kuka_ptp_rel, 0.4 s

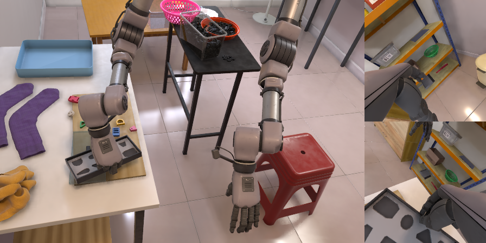R joints 4 21 82 37 -66 -37, 440 -389 81, -18 -10 -98, 84 50 -21, 0, tips 15 40 124, 21 54 125, 5 55 125, -12 43 55, -28 40 51. L joints 35 -17 39 154 40 -160, 622 -23 104, 0 0 -100, -100 0 0, 96, tips 15 12 123, 26 -105 124, 5 -106 125, -16 -106 122, -40 -102 103. Torso joints 650. Base. Camera 1082 -308 916, -71 14 -69, 8 99 12

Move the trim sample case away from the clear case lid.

R: PTP_REL {A1 -2.98, A2 -3.21, A3 6.03, A4 0.48, A5 -7.48, A6 -20.45}
L: PTP_REL {A1 -0.09, A2 0.01, A3 0.13, A4 0.03, A5 0.05, A6 -0.07}
